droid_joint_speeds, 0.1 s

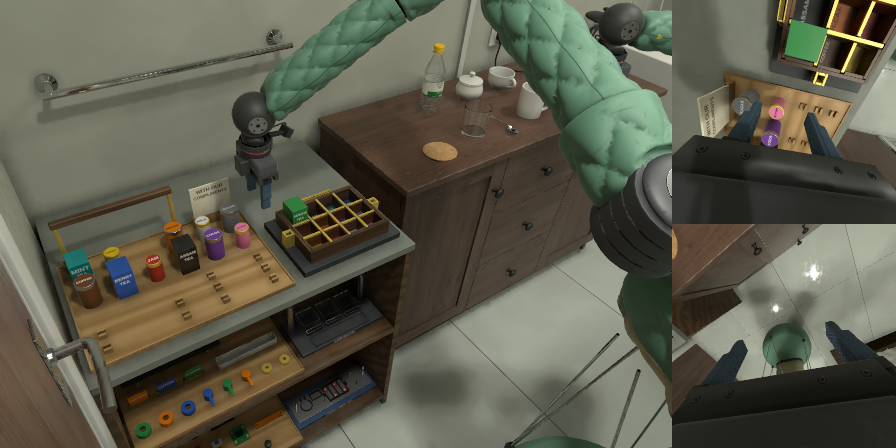R joints 83 44 -78 123 -91 99 -102, 631 -116 1018, 0 0 -100, 0 -100 0, 110. L joints 114 1 125 102 74 52 16, 646 690 893, 7 2 -100, -95 -30 -7, 60. Torso joints 648. Base. Camera -303 789 1609, 73 -22 -65, -26 -96 3

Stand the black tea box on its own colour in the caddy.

[0.00, 0.00, 0.00, 0.00, 0.00, 0.00, 0.00, 0.00, -0.09, 0.34, -0.15, -0.35, -0.26, 0.14, 0.05, 0.44, -0.003, 0.000, 0.000, 0.00]
